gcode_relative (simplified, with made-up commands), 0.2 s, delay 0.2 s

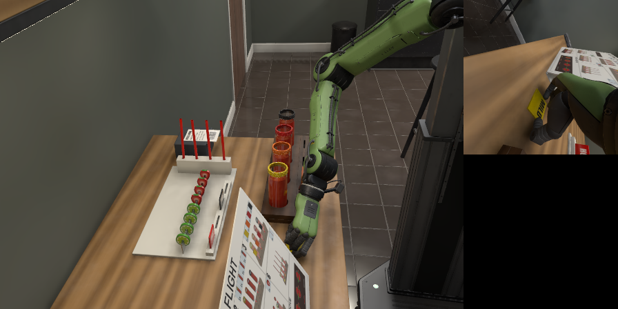R 334 -492 840, 10 -49 -87, 98 20 0, 28, tips 16 17 107, 16 76 108, 6 44 75, -10 40 66. Base. Camera 1122 -430 1644, -81 -21 -55, -21 98 -6

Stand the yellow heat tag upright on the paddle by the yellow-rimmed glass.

G91 G1 X0.0 Y0.0 Z0.0 A0.0 B0.0 C0.0 S12.7
M100 (middle) 0.0 0.1 -2.2
M100 (ring) 0.0 0.0 -1.7
